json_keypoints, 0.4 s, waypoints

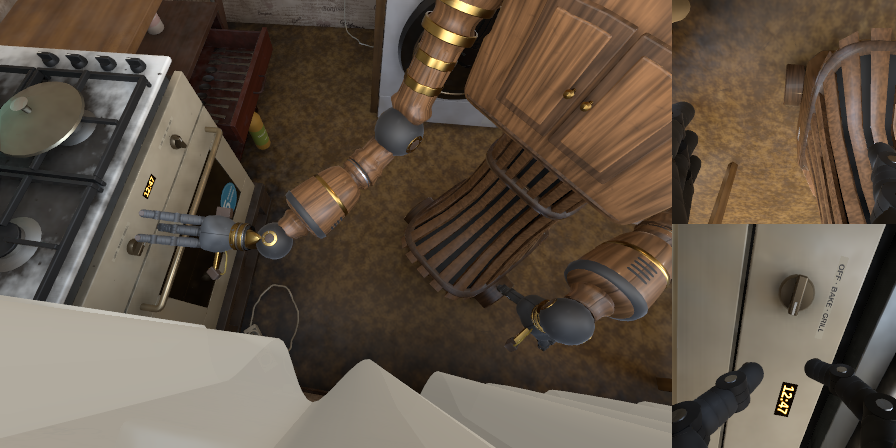R 717 -370 703, 71 -70 -1, 22 21 95, 31, tips 0 -25 145, 23 101 130, 0 24 147, -23 101 130. L 171 237 519, -25 0 -97, 0 -100 0, 126, tips 0 76 145, 23 -74 147, 0 -74 147, -23 -74 147. Camera 540 65 1333, -17 -33 -93, -81 59 -6
{"right": {"points": [631.7, -285.5, 703.6, 711.3, -375.4, 678.7, 722.4, -364.6, 727.2], "thumb": [0.0, -25.1, 144.6], "index": [23.0, 101.2, 130.2], "middle": [0.0, 23.6, 146.6], "ring": [-23.0, 100.8, 130.5]}, "left": {"points": [201.3, 236.8, 635.3, 171.4, 164.0, 518.9, 171.4, 310.1, 519.3], "thumb": [0.0, 75.8, 144.9], "index": [23.0, -74.1, 146.5], "middle": [0.0, -74.1, 146.5], "ring": [-23.0, -74.1, 146.5]}}

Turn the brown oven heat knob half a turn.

{"right": {"points": [553.7, -350.7, 703.6, 626.4, -447.7, 684.6, 651.4, -422.8, 721.8], "thumb": [0.0, -25.3, 144.6], "index": [23.0, 102.3, 129.6], "middle": [0.0, 24.6, 146.7], "ring": [-23.0, 102.3, 129.0]}, "left": {"points": [201.2, 236.6, 635.4, 171.4, 163.9, 519.0, 171.4, 310.0, 519.4]}}
